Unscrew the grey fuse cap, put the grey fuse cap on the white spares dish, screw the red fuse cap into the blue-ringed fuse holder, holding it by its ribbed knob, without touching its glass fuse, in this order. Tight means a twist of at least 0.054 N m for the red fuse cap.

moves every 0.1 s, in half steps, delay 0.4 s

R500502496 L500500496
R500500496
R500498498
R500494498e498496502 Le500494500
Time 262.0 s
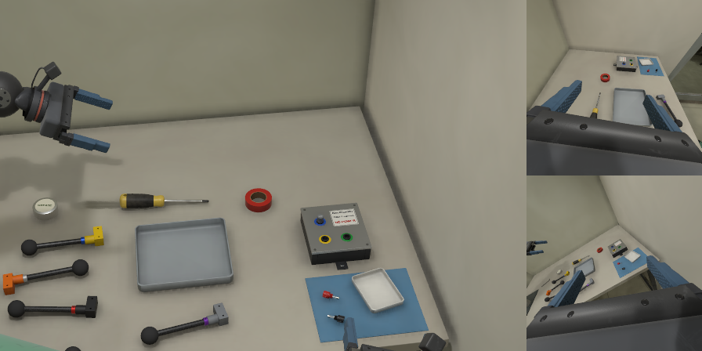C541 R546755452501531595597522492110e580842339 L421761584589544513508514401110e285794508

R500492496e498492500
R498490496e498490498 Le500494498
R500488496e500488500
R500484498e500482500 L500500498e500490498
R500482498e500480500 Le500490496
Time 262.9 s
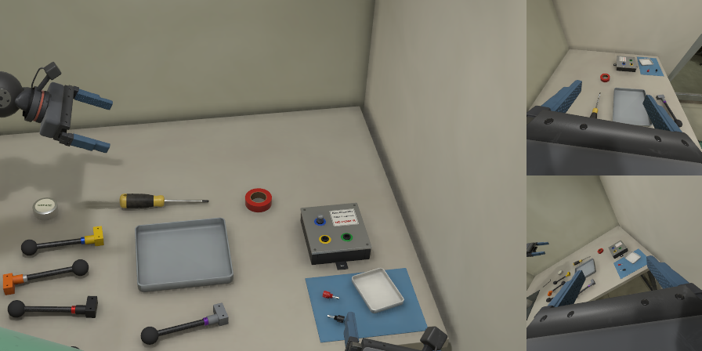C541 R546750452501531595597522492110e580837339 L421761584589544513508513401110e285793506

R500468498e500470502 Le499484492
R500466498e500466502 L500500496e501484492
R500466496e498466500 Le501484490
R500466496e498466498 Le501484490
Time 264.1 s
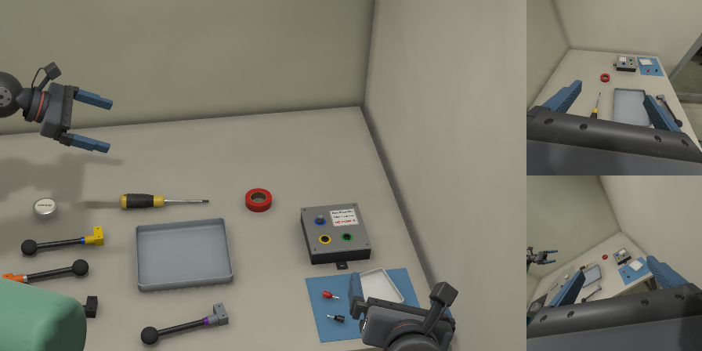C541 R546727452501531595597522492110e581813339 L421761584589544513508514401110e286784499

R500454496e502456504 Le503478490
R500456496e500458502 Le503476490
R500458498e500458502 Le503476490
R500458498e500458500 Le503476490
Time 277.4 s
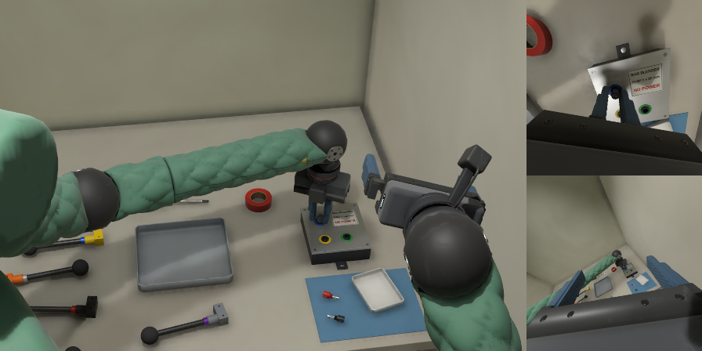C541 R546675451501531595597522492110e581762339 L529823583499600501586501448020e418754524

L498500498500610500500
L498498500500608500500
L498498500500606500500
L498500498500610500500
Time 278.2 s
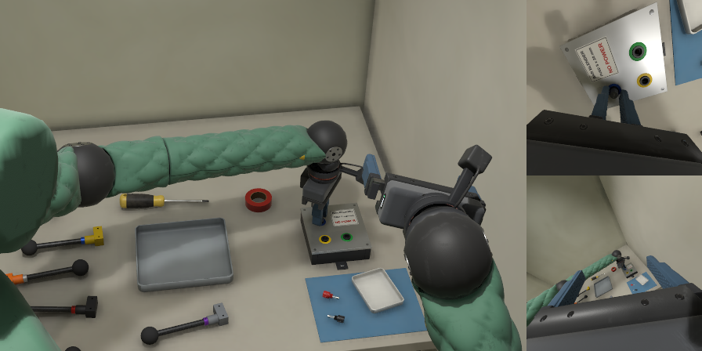C541 R546675451501531595597522492110e580762339 L530823583500600501439501420020e417745531

L496500500500602500500
L496500498500562500500
L498500498500520500500
hold
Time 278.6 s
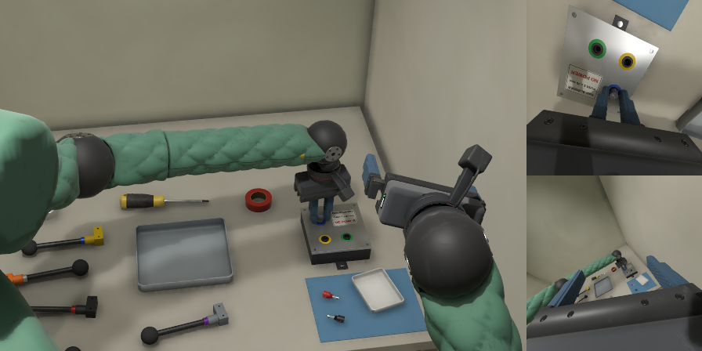C541 R546675451501531595597522492110e581762339 L530823583500600500400500491020e416741533

L500500500500500500487
hold
hold
hold
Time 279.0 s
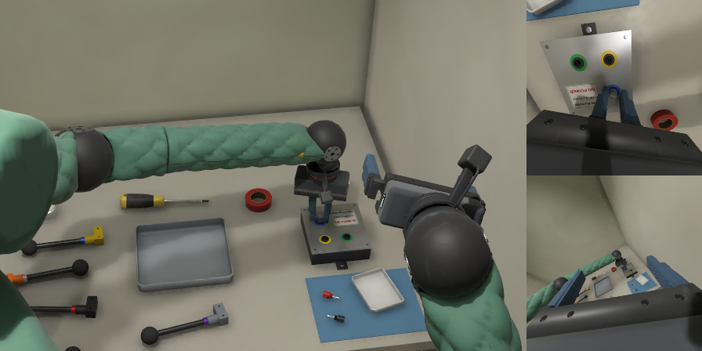C541 R546675451501531595597522492110e581762339 L529823583500600500402500519020e416740533

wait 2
L496500498500452500500
L496500498500406500500e509520487
L496500498500392500500
L496500498500390500500
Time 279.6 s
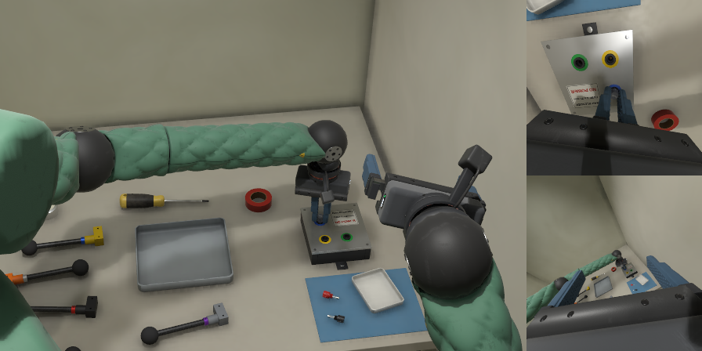C541 R546675451501531595597522492110e581762339 L530823583500600500402500519013e417740533

L496500498500390498500
L496500498500390498500
L496500500500388500500e514522483
L496500498500388500500
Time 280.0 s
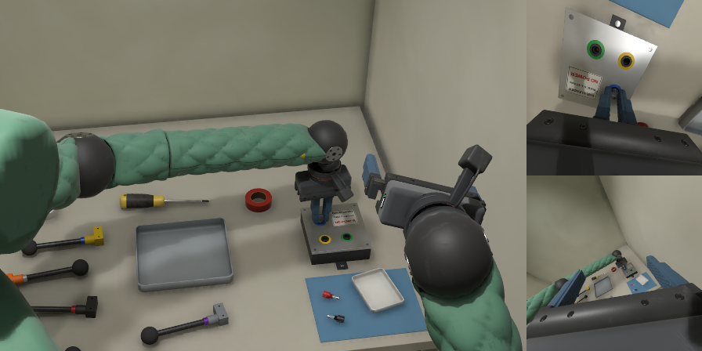C541 R546675451501531595597522492110e581762339 L530823583500600500411500454013e417744531

L496500498500390500500
L496500498500390500500
L496500500500392500500
L496500500500392500500e516522479
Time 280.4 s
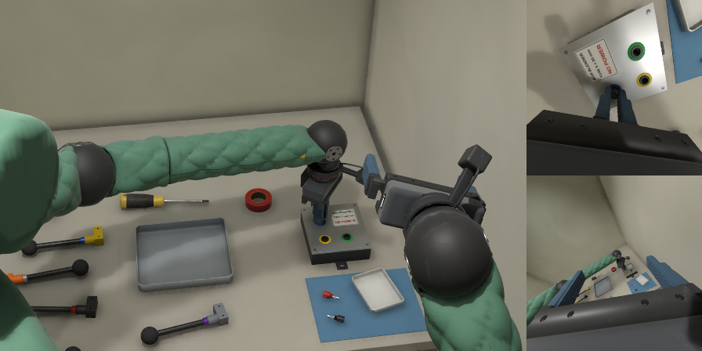C541 R546675451501531595597522492110e581762339 L530823583500600500474500403013e417748529

L496500500500390500500
L496500498500392500500
L496500500500390500500
L496500500500390500500
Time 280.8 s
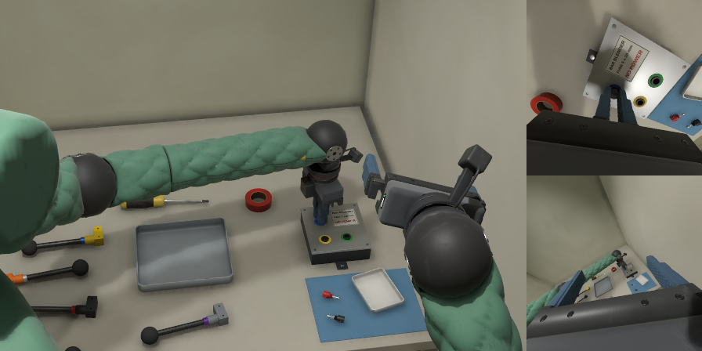C541 R546675451501531595597522492110e581762339 L530823583500600500554500416013e418752526

L496500500500390500500e520522476
L496500500500390500500
L496500500500390500500
L496500500500392500500
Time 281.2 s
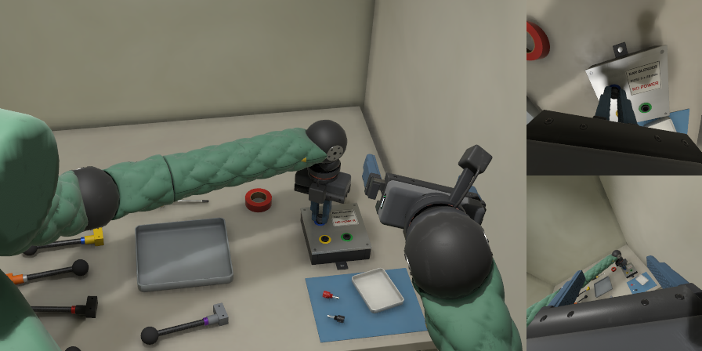C541 R546675451501531595597522492110e581762339 L530823583500600500599500485013e419757522

L496500500500392500500
L496500500500390500500e523522472
L496500500500390500500
L496500498500400500510
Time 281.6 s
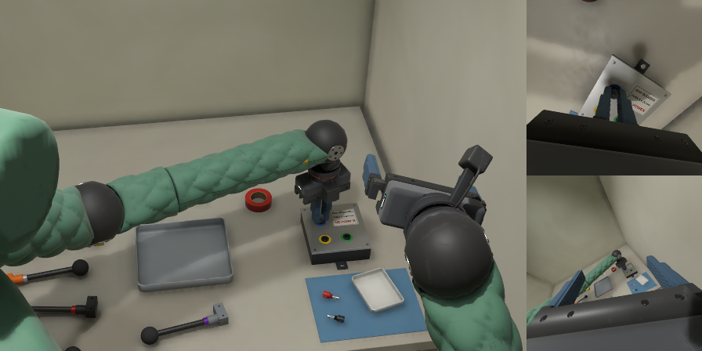C541 R546675451501531595597522492110e580762339 L530823583500600500577500563013e421762518

L496500498500438500507
L496500498500480500500
hold
L498500500500508500500
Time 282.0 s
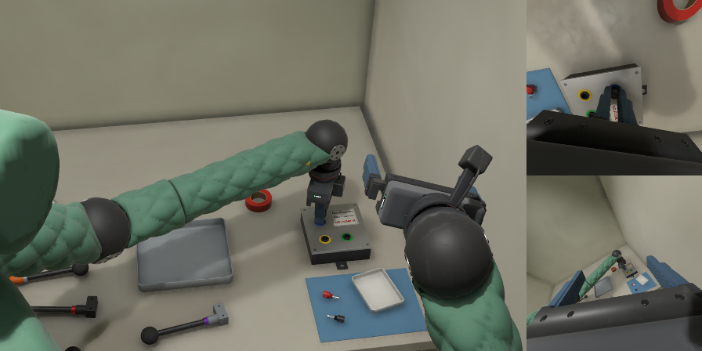C541 R546675451501531595597522492110e581762339 L530823583500600500505500600013e425766512

R498502500 L500500500500548500500
L500498500500588500500e487466535
R496500500 L498498500500606500500
L494500499498610500500
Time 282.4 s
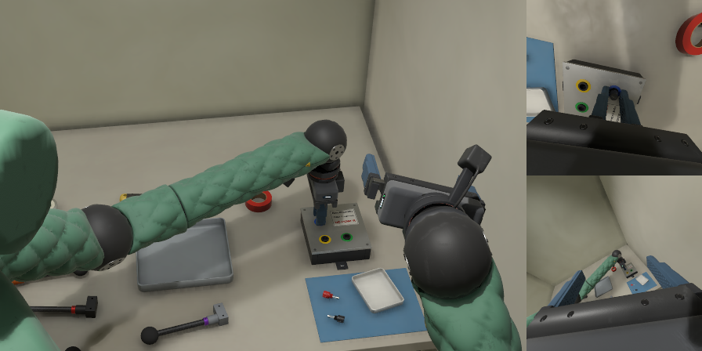C541 R546675451501531595597522492110e581762339 L529823583500600500488500599020e425767512

L498500498498608500500
L498500500500610500500
R498500498 L498500500500606500500
L496500500498608500500
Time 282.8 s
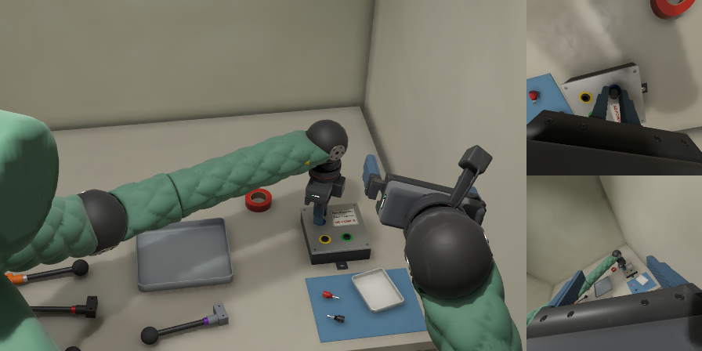C541 R546675451501531595597522492110e581762339 L530823583499600501542499591020e422762517

L498498498498608500500
L498500500500608500500e503482508
L498500500500608500500
L498500498498608500500
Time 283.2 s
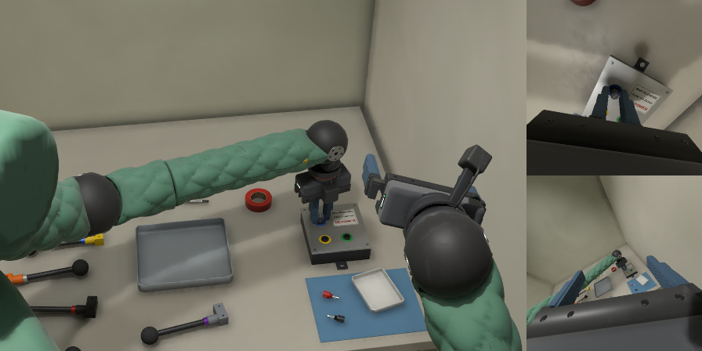C541 R546675451501531595597522492110e581762339 L529823583499600501598501519020e419755524

L498498500498610500500
L498500500500610500500
L498500500500608500500
L498500498500608500500
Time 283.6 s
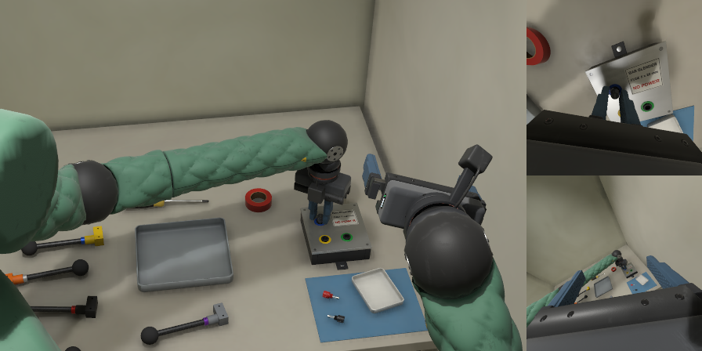C541 R546675451501531595597522492110e580762339 L529823583499600501581501441020e418751527

L498498498498608500500e508488505
L498498500498610500500
L498502498500610500500
L498500500500610500500
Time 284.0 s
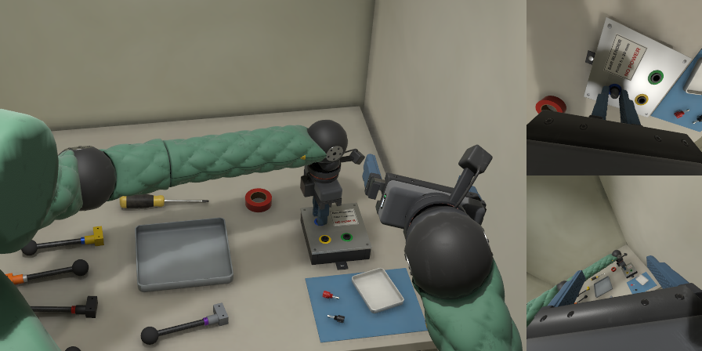C541 R546675451501531595597522492110e581762339 L529823583499600501510501400020e417746530

L498500500498608500500
L498498500500598500500
L498500498500560500500
L498500498500520500500
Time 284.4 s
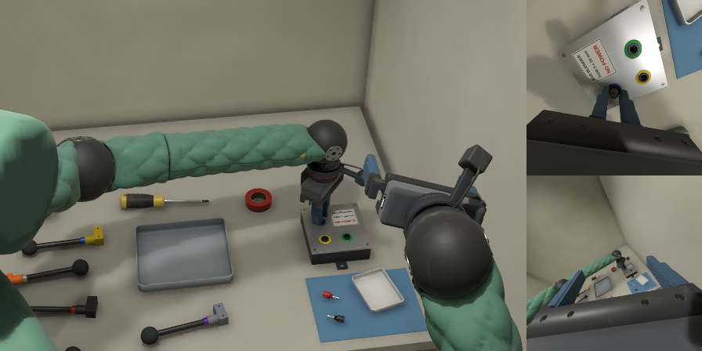C541 R546675451501531595597522492110e581762339 L530823582500600501431500427020e417742532

hold
L498500500500500500487
hold
hold
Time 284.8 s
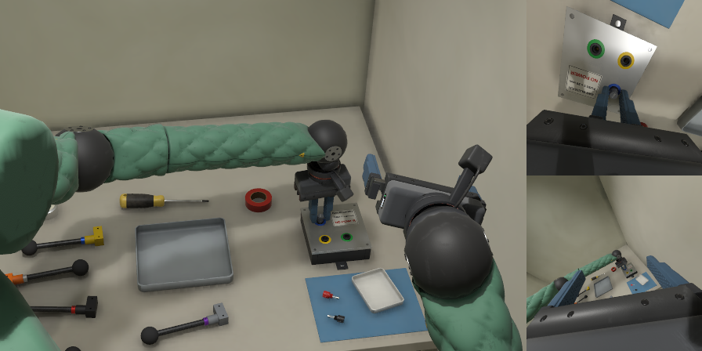C541 R546675451501531595597522492110e581762339 L529823583500600501403500477020e416740533

hold
hold
hold
L496500498500452500500
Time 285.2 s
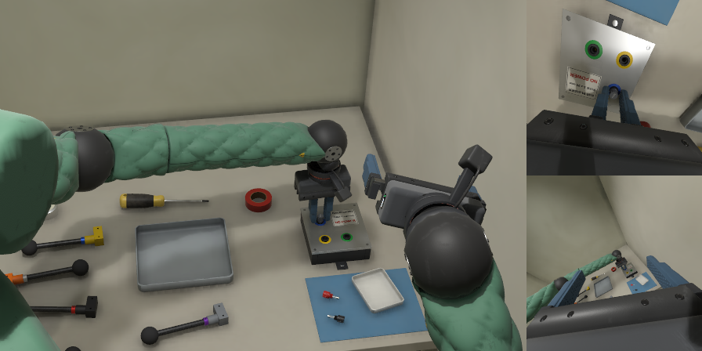C541 R546675451501531595597522492110e581762339 L530823583500600501403500478015e417740533

L496500498500406500500e510520485
L496500498500392498500
L496500498500390498500
L496500498500388500500
L496500498500390500500
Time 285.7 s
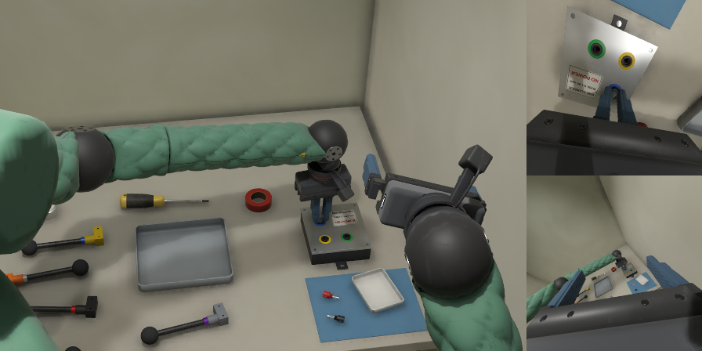C541 R546675451501531595597522492110e581762339 L530823583499600501411500454013e417742532

L496500498500390498500
L496500498500390498500e510524483
L496500500500390500500
L496500498500388500500
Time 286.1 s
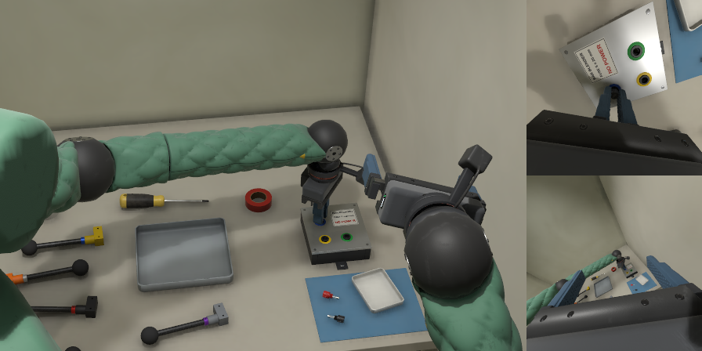C541 R546675451501531595597522492110e581762339 L530823583499600500474500403013e417745530

L496500500500388500500
L496500500500392500500
L496500500500390500500e516522481
L496500500502390500500
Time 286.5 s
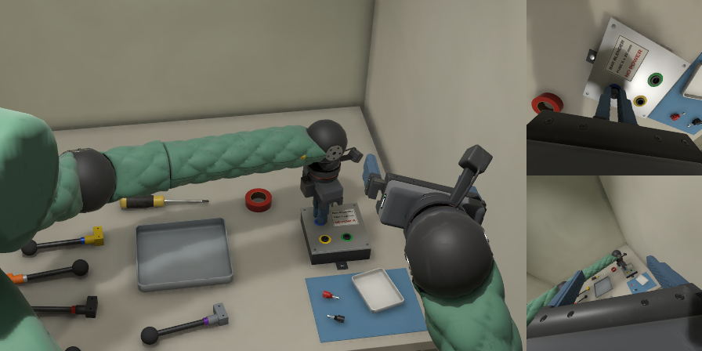C541 R546675451501531595597522492110e580762339 L530823583500600500555500416013e417750527

L496498500502392500500
L496500500500392500500
L496498500500388500500e520522476
L496498500500390500500
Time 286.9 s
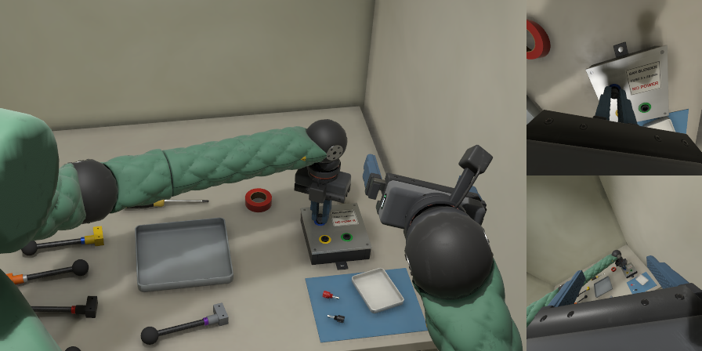C541 R546675451501531595597522492110e581762339 L530823583500600500599500485013e418755524

L496498500500392500500
L496498500500392500500
L496498500500390500500
L496500500500398498510
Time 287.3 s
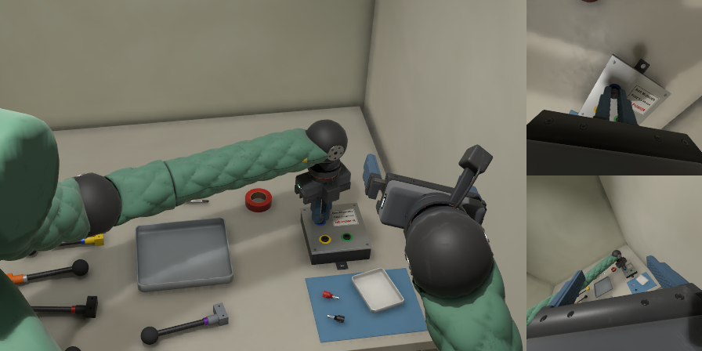C541 R546675451501531595597522492110e581762339 L530823583500600501577500564013e420760520

L494500499500436498507
L494500499500478500500
L498500498
R498502500 L500500498500508500500
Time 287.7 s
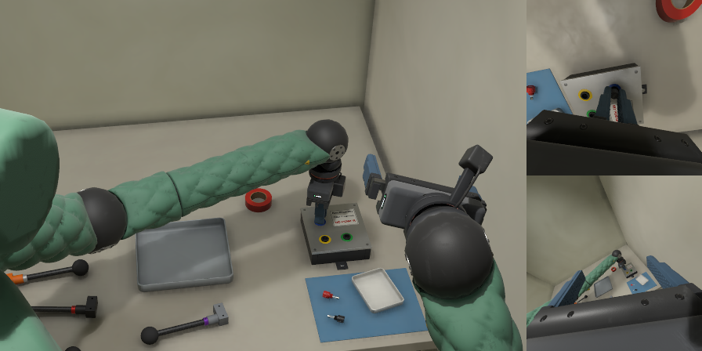C541 R546675451501531595597522492110e581762339 L530823583500600501505499600013e423764515

L500500498500544500500e508490505
R496500500 L498500498500584500500
L498500500500600500500
L498500502500600500500
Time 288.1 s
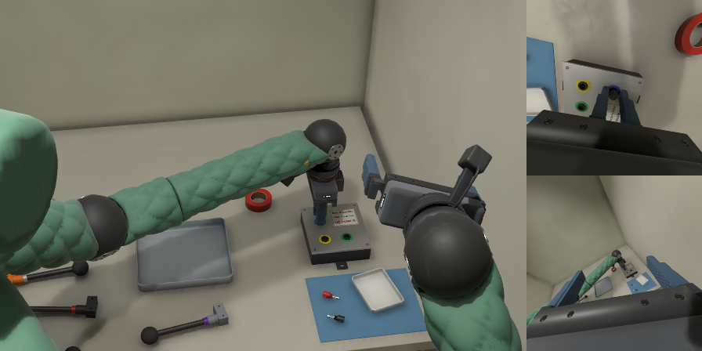C541 R546675451501531595597522492110e580762339 L529822583500600501488499599020e423764515

L496500500500602500500
L498500498500602500500e498480516
L498498500500600500500
L498500498500600502500
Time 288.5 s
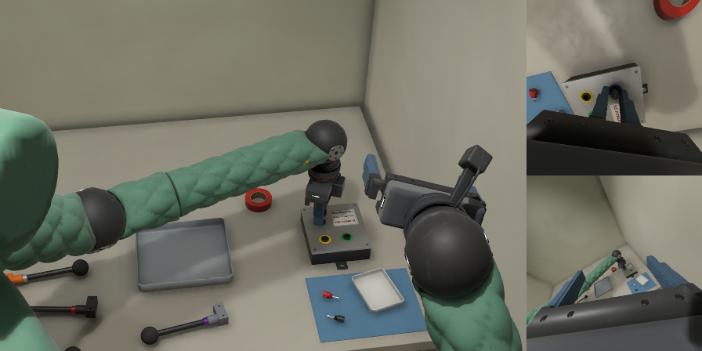C541 R546675451501531595597522492110e580762339 L530823583500600501547499588020e421760519

L498498500500600500500
L498500500498602500500e505482511
L496500500498604500500
L498500498500600500500
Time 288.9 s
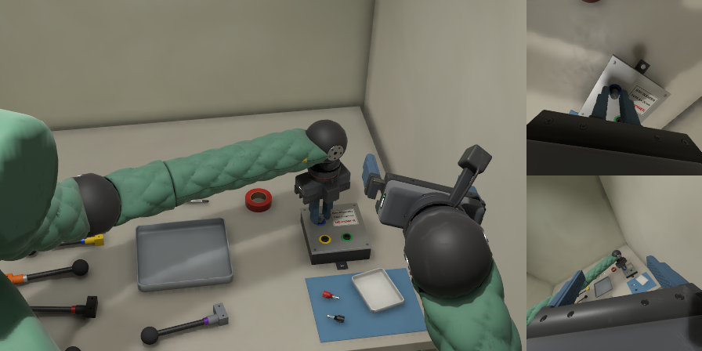C541 R546675451501531595597522492110e580762339 L529823583500600501596500529020e419755523

L498498500500604500500
L498500498500602500500
L498498500500600500500
L498500500500602500500e508486505
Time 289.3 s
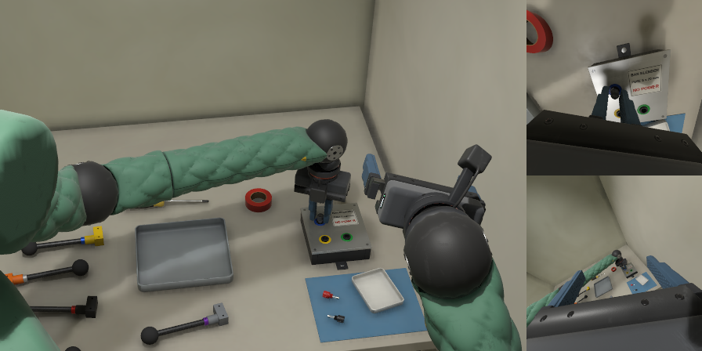C541 R546675452501531595597522492110e581762339 L529823583500600500588500453020e417751527

L498500498500600500500
L498500498498600500500
L498500500498604500500
L498500500500602500500
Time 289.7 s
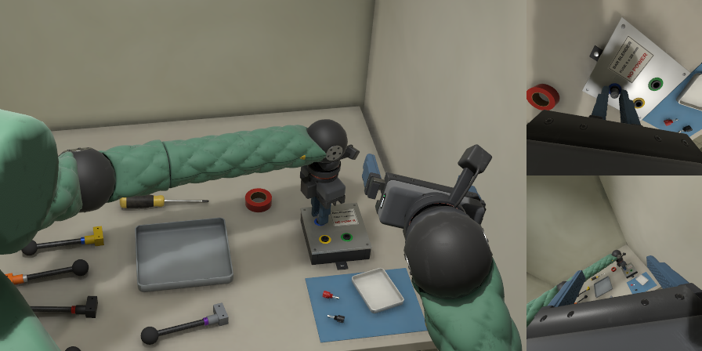C541 R546675451501531595597522492110e581762339 L529822583499600501538501407020e417748529

L498500498500602500500
L498498500500594500500
L498500500500558500500
L498500498500518500500
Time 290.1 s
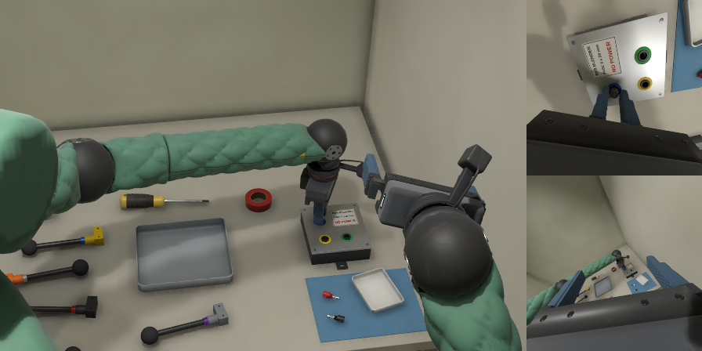C541 R546675452501531595597522492110e580762339 L529823583500600500452500412020e416743532

L498500498
L498500500500500500487
hold
hold
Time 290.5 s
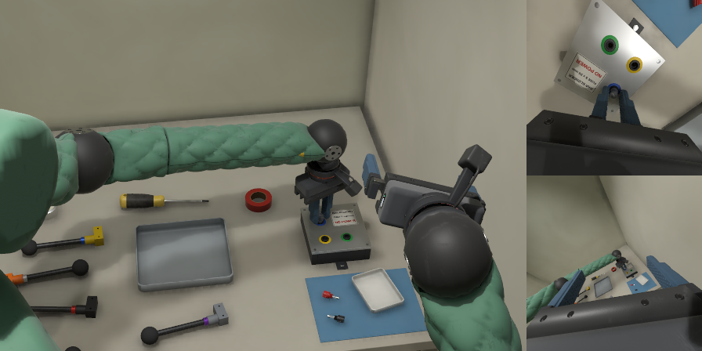C541 R546675451501531595597522492110e580762339 L529823583500600501414500450020e416741533

hold
hold
hold
L496500498500454500500e509514489
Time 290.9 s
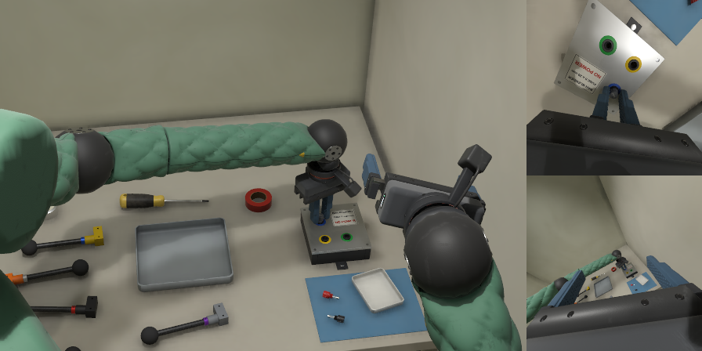C541 R546675452501531595597522492110e581762339 L530823583500600501413500450013e417741533

L496500498500408500500
L496500498500392498500
L496500498500392498500
L498500498500394500500
L498500498500392500500
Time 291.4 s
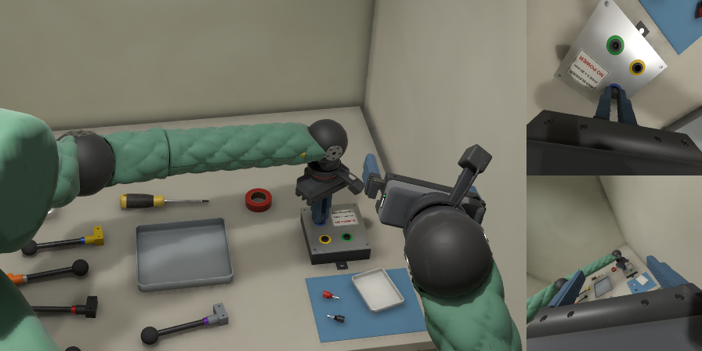C541 R546675452501531595597522492110e580762339 L530823583499600501435500424013e417743532

L498500498500390498500e510524483
L498500500500392498500
L498500500500394500500
L498500500500394500500
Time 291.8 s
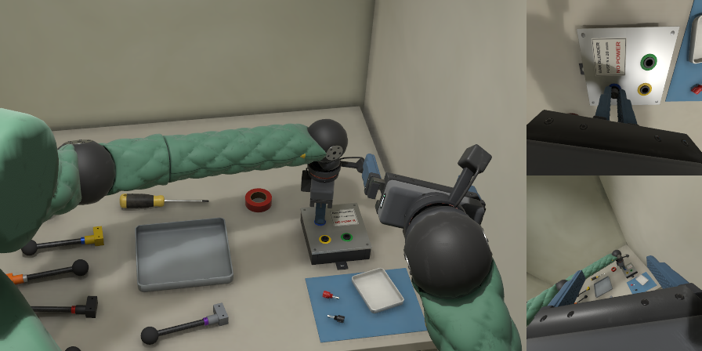C541 R546675451501531595597522492110e580762339 L530823583500600500511500401013e417746530

L496500500502396500500
L496500500502392500500e512524481
R496500498 L496500500502392500500
L496500500500392500500
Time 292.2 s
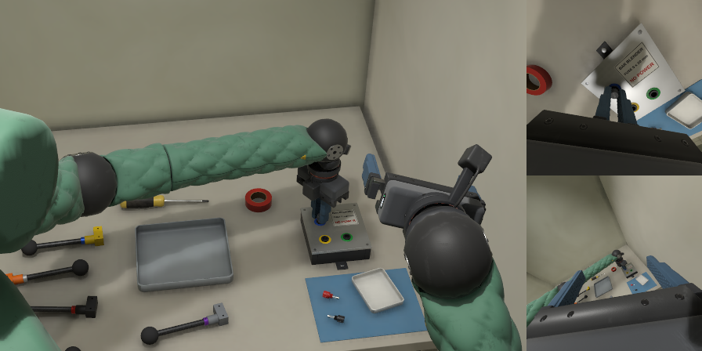C541 R546675451501531595597522492110e580762339 L530822582500600500580500441013e418751527

L496500500500394500500
L496500500500394500500
L496500500500394500500e518520476
L496500500500394500500
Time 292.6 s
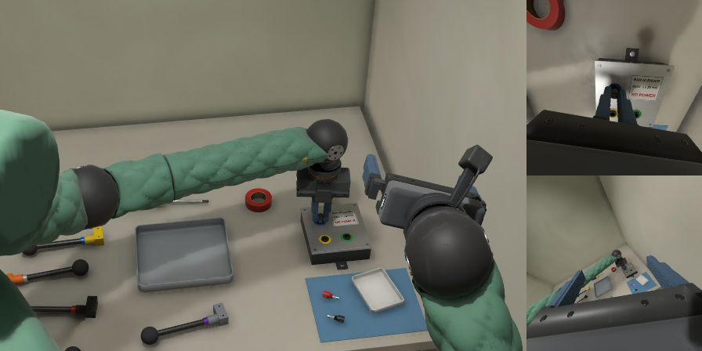C541 R546675451501531595597522492110e581762339 L530822582500600500598500519013e419756523

L496500500500394500500
L496498500500402500500
L496498500502438500500
L494498499502480500500
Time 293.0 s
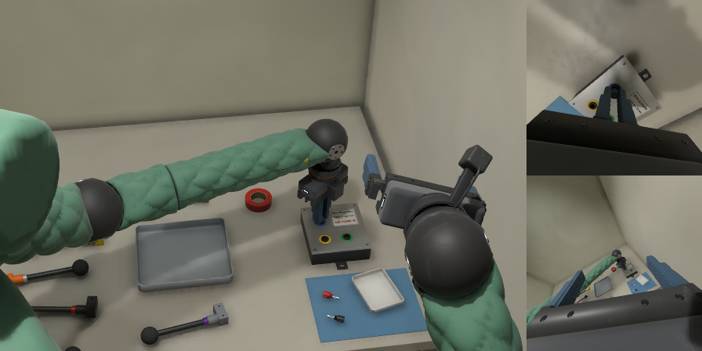C541 R546675451501531595597522492110e581762339 L530822583500600500561500579013e420759520

L494496499
L496496500
hold
hold
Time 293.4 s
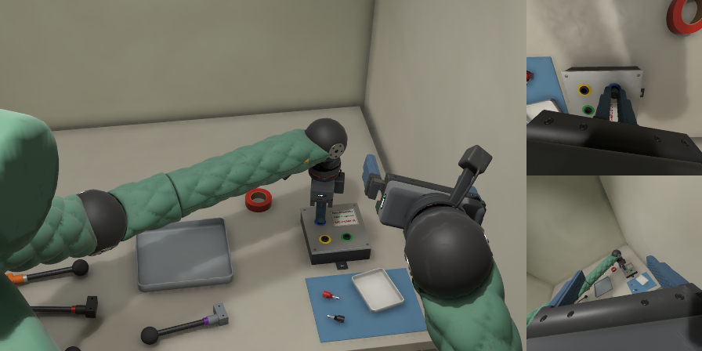C541 R546675451501531595597522492110e581762339 L530822583501600501508499600013e422763516

hold
L496494500
L496488498
L498478496500504500500
L503472494500510498500
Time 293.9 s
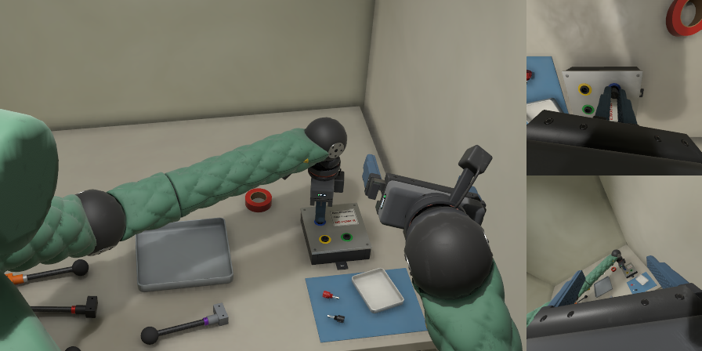C541 R546675451501531595597522492110e581762339 L530821583500600501508499600013e422763517

L507468487501526494500
L512472477503544488500e484506500
L517478468508562483500
L520486462512574479500
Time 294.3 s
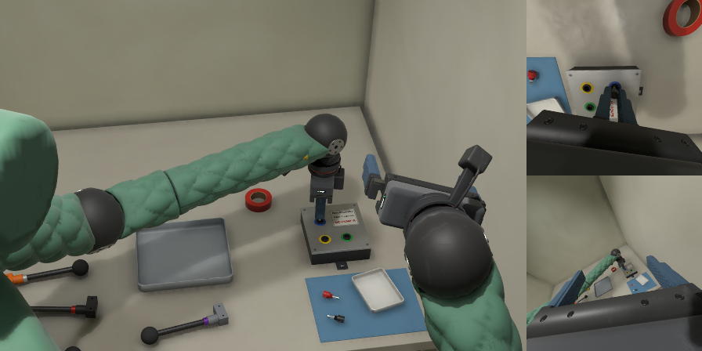C541 R546675451501531595597522492110e580762339 L530817582501600501512499599013e420762518

L520494462516580475500
L520500462519580474500
L518500464522576476500
L515502465528576477500
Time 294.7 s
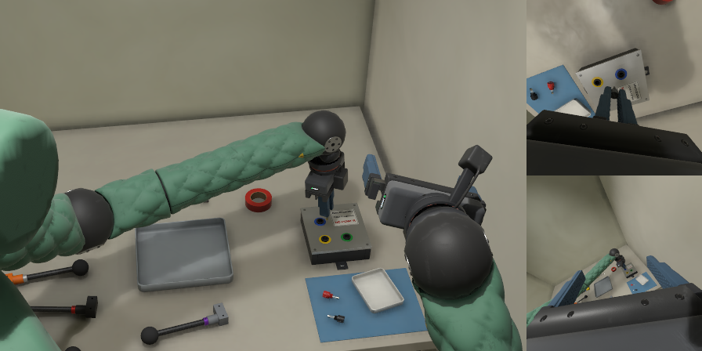C541 R546675451501531595597522492110e580762339 L533812577511599503546492588013e416764518

L517504466533574475500
L517504466535572475500
L517504466540572478500
L517502466544568478500
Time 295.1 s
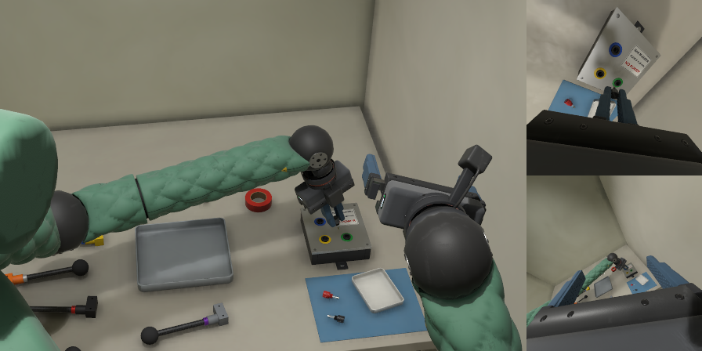C541 R546675451501531595597522492110e580762339 L538812568534594507587466536013e401767520

L517504466546566476500
L517506466550564477500
L517506466556560479500
L519504466558556480500
